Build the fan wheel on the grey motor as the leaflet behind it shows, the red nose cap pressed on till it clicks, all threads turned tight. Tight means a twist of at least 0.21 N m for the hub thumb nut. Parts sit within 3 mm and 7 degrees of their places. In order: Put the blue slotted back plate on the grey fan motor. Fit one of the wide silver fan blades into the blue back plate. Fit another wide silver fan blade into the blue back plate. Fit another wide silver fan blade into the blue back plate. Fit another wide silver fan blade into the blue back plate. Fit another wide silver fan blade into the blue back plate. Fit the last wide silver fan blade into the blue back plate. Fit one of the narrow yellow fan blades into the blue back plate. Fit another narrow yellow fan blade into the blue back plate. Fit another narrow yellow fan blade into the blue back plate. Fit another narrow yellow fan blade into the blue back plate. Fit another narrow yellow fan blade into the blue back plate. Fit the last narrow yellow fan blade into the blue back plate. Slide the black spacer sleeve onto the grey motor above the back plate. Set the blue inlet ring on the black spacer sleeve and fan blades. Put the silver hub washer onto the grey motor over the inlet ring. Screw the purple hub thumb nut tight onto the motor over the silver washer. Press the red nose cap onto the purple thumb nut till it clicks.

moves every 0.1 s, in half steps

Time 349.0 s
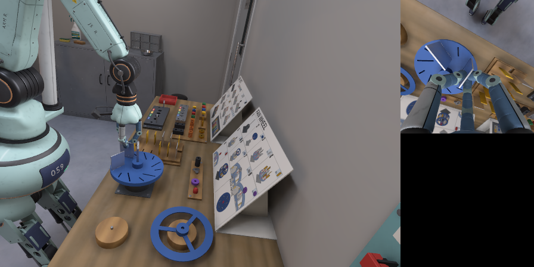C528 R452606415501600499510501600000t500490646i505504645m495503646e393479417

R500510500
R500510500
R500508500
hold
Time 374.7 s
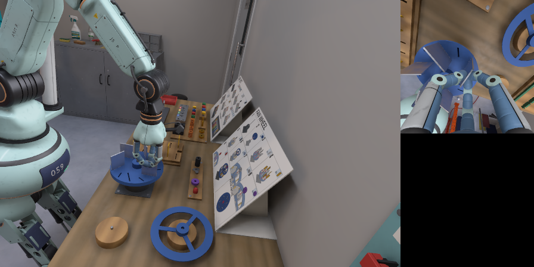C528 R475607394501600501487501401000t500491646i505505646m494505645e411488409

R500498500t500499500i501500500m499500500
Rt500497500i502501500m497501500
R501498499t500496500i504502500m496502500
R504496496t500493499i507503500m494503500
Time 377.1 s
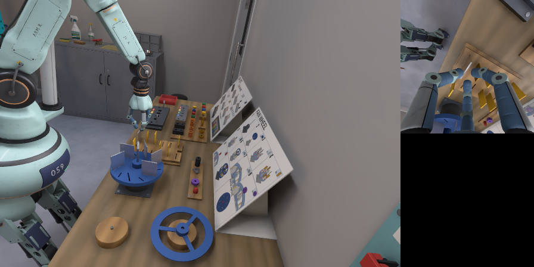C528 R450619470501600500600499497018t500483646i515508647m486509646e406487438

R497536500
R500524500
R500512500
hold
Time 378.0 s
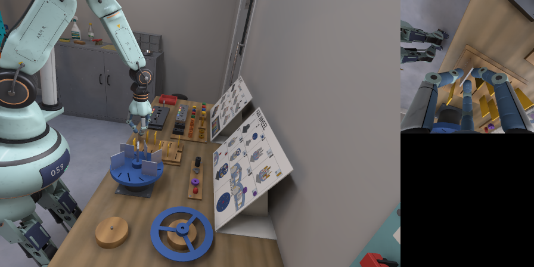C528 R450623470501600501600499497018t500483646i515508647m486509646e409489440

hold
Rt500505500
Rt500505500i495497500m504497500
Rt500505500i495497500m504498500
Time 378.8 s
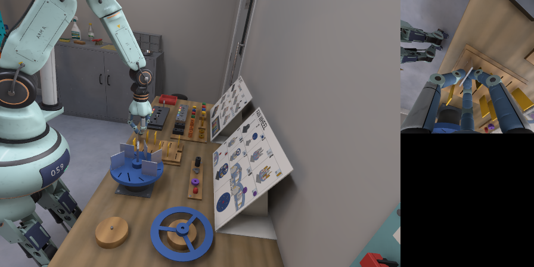C528 R450623470501600501600499497004t500487647i508505647m493504647e410490440

R500498500t500516493i482489489m515491489
R500488500t500522488i473485481m522487481
R499474499t500522487i474484479m524485479
R496458493500506500500i474484479
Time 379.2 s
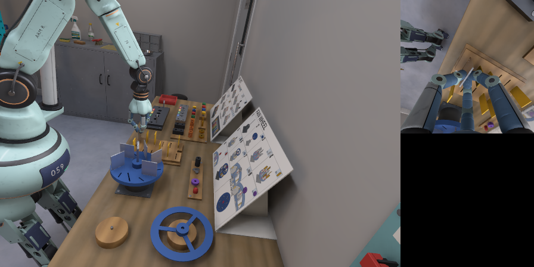C528 R450620470501600501600499497000t500490647i505504646m495504646e408488439

R495444483500518500500
R488434456500540500500
R480430430500564500500t500522487m524486480
R478434413499580501500
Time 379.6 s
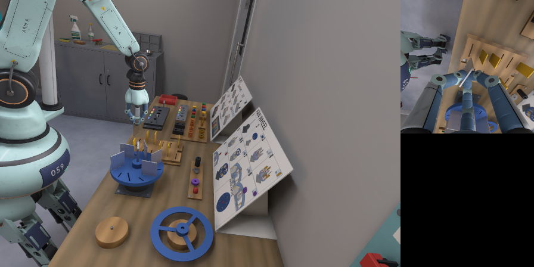C528 R447607461501600501595499468000t500490647i505504646m495503646e396481430

R481440405499588501500
R488446401499594501500
R495450397499598501500
R502456393499600501500
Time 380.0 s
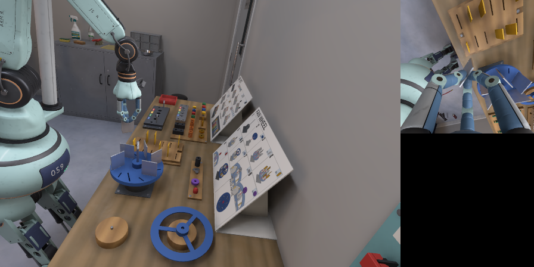C528 R445594439501600501552501415000t500491647i505504646m495504646e380476420

R510460391499604501500
R517466390499606501500
R524472392499606501500
R534482390499608501500
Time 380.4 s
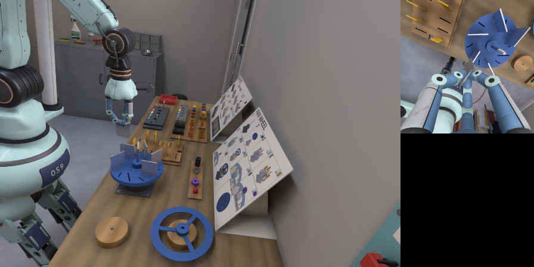C528 R448587416501600502476502403000t500491647i505504646m495504646e375475418

R541494392496606501500
R546514401496600501500
R547532411497590500500
R535550436497564500500
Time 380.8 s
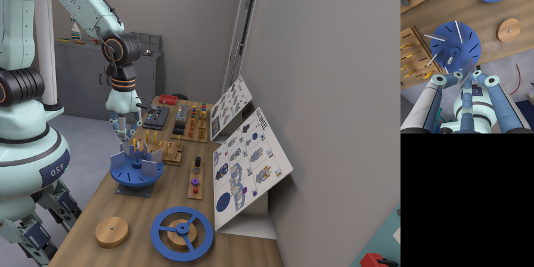C528 R457589394501600501417501445000t500491647i505504646m495504646e387478414

R522562462497538500500
R512556483499518499500
R503542494
R501528499
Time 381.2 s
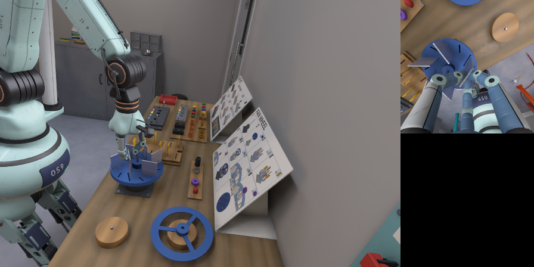C528 R460600389501600500408501461000t500491647i505504646m495504646e397481410

R500520500
R500512500
hold
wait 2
R500502500
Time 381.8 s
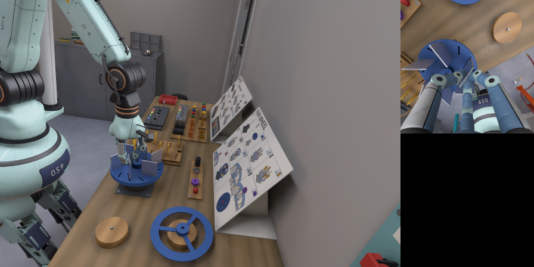C528 R460603389501600500408501461000t500491647i505504646m495504646e399482410

R499506499
R499508499
R499508499
R500508500
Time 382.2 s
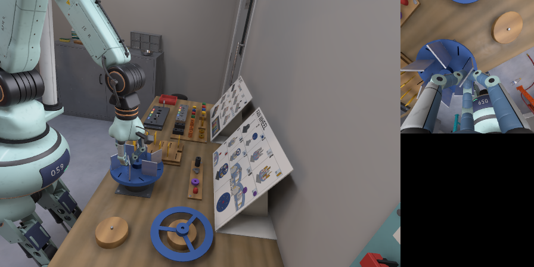C528 R460604389501600500408501461000t500491647i505504646m495504646e399483409

R500510500
R500510500
R500510500
R500510500
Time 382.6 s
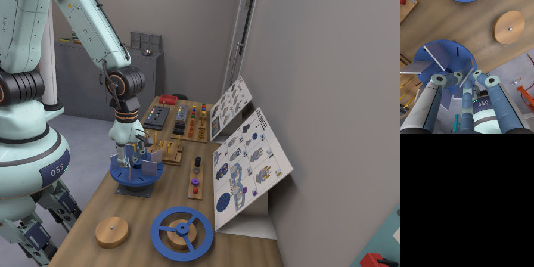C528 R460607389501600500408501461000t500491647i505504646m495504646e401483409

R500508500
R500506500
hold
hold
R500500500
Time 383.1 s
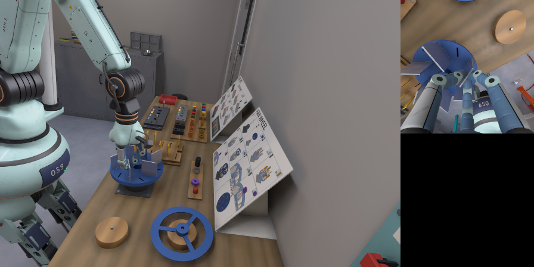C528 R460607389501600500408501461000t500491647i505504646m495504646e401484409

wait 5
R500500500t500513493i484490489m515491489
Rt500502499i497498499m503498499
Rt500498500i501501500m499501500
R500500500t500496500i503502500m497502500
R500498497t500493499i508504499m493504499
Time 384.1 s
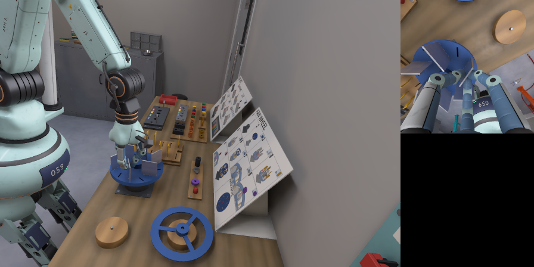C528 R460607389501600500408501461004t500488647i507505647m492505647e401483409

R500496494t500492499i508504499
R499486496t500496500i507503500m494503500
R500470500499498501500
R498448507499492501500
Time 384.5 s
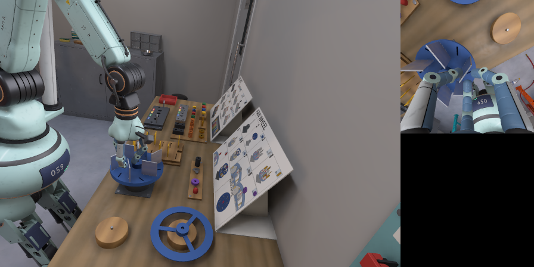C528 R460602388501600499409501459018t500482647i514509646m486509646e399482410

R498432516500480500500t500501500
R493434539500452500500
R489450563500424500500
R487472579501404501500
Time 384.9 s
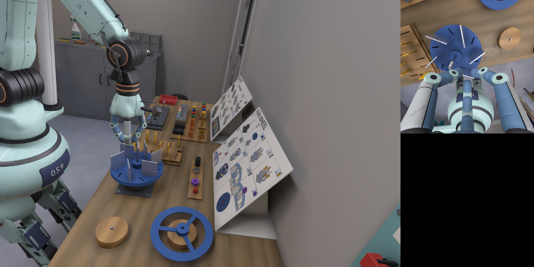C528 R458590399502600499435500424018t500482647i514509646m485509646e389478414

R487490587501392501500
R488506589501390501500
R487516590501388501500
R484524590501388501500
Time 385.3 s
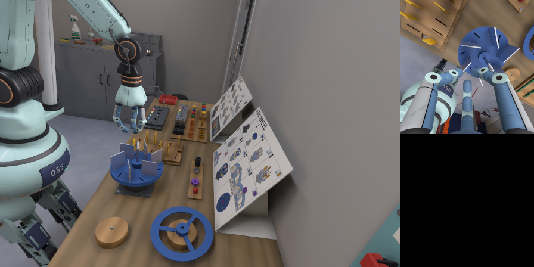C528 R455591418501600499512499401018t500482647i514509646m485509646e385477418

R484532590501388501500
R485540592503390500500
R487548590503390500500
R487558587501392501500
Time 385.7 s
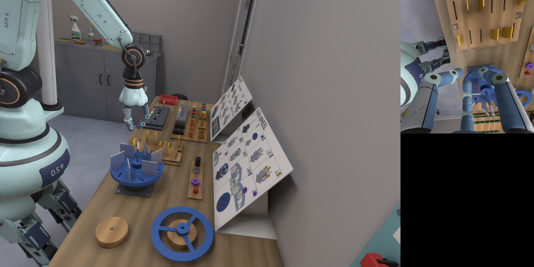C528 R451600438501600499582499443018t500482647i515509646m485509646e389478421

R487570585501396501500
R489576569503416500500
R490576548503440500500
R495566524503468500500
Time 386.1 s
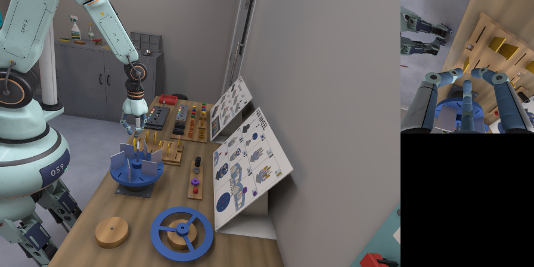C528 R449616451500600500600500496019t500482647i515509646m485509646e401483429

R498552507
R500536500
R499524499
R499512499
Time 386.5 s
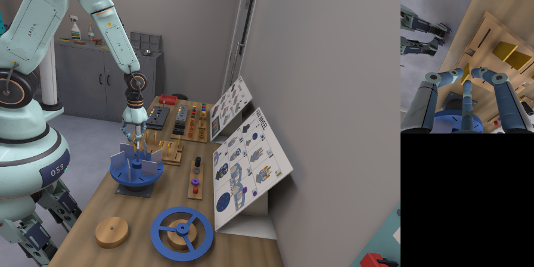C528 R449623451500600501600500497019t500482647i515509646m485509646e408487431

hold
R500500500
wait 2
R501498499t500505500i496497500m504497500
hold
R500498500500498500500t500505500
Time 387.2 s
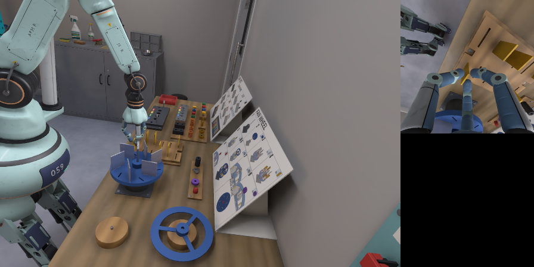C528 R449623451501600501600499497013t500486647i512507647m487507647e408487431

Rt500505500i496497500m504498500
Rt500505500i496498500m504498500
Rt500505500i496498500m504498500
Rt500500499i500500499m505497500
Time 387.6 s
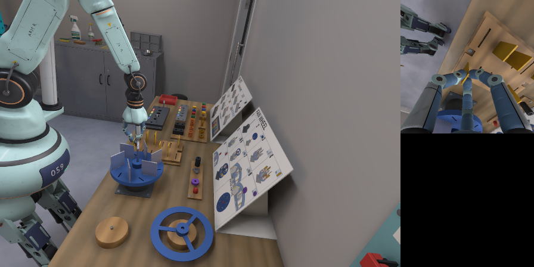C528 R449623451501600501600499498005t500490648i509506647m491506647e408487431

Rt500499499i501500499m505496499
Rt500504499i498498499m502498499
R500498500t500513495i488492494m509494494
R500488500t500520489i479487486m517489486
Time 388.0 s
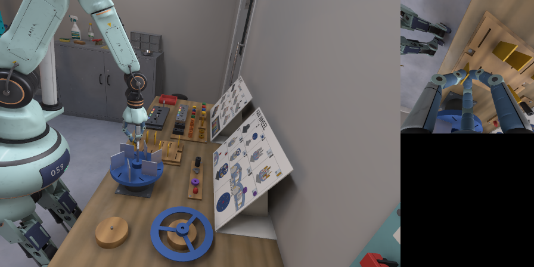C528 R449623451501600501600499498002t500490647i508506646m494505647e408487431

R501472499500502500500t500524485i475484480m524484479
R502446493500514500500i477484481
R502424482500530500500t500522486i476484480
R502416459500562500500i477485481
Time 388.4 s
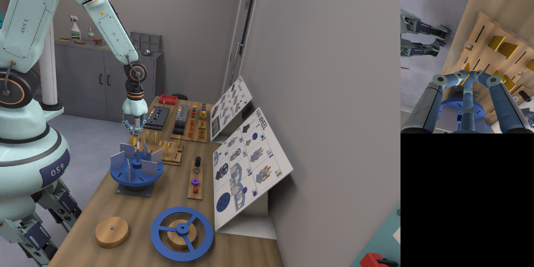C528 R449614450501600501600499490000t500492647i505505645m495505646e399482427

R503418436499592501500
R505432427499606501500
R505446427499610501500
R505456427499612501500
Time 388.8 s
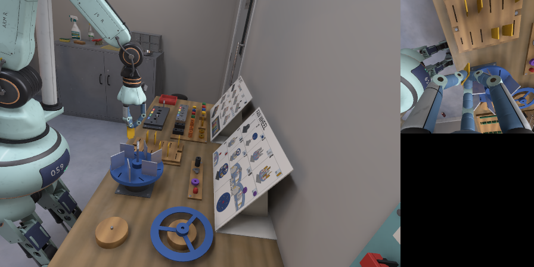C528 R450596434501600501563500422000t500492647i505505645m495505646e386477420

R505462427499612501500
R505468427497612500500
R505472427497610500500
R505478427499610501500
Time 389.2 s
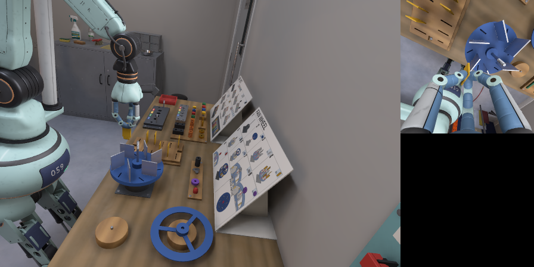C528 R451589418501600501483501402000t500492647i505505645m495505646e380476418

R505484427499610501500
R503492428497610500500
R503500428497610500500
R504512429497608500500
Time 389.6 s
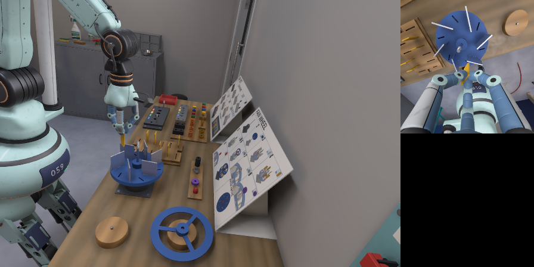C528 R452587402501600501415501447000t500492647i505505645m495505646e381476417

R504526432497602500500
R501544446499582501500
R502556462500558500500
R502554482499530499500
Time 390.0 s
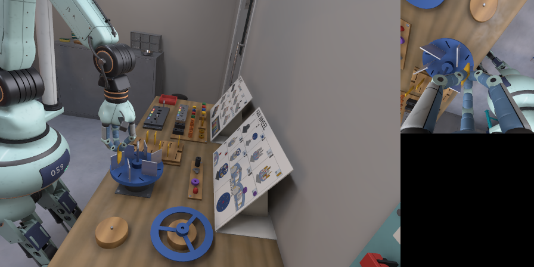C528 R453595390501600501400500507000t500492647i505505645m495505646e389479413

R499544493
R499530499497502500500
R500520500
R500510503
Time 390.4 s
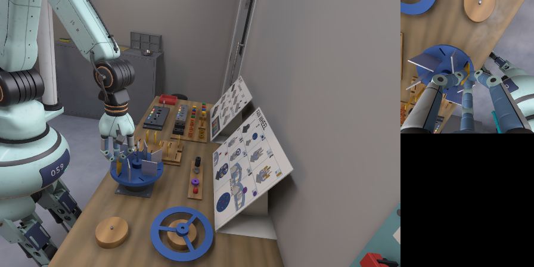C528 R453603389501600499401501512000t500492647i505505645m495505646e394480411

R499504501
hold
R500500500
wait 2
R500502500501498499500
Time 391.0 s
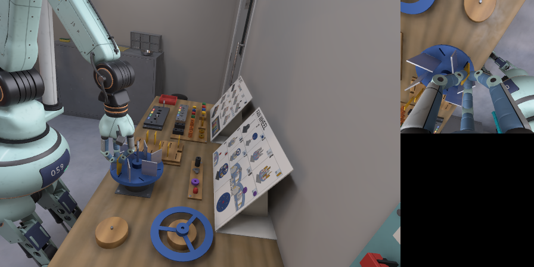C528 R453603389501600499401501512000t500492647i505505645m495505646e394480411

R500504500500496497500
R500506500499498496500
R500508500
R500510500
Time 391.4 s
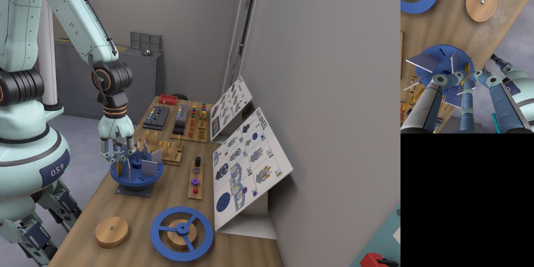C528 R453605389503600499401503510000t500492647i505505645m495505646e394480411

R501510499
R500510500
R500510500
R500506500
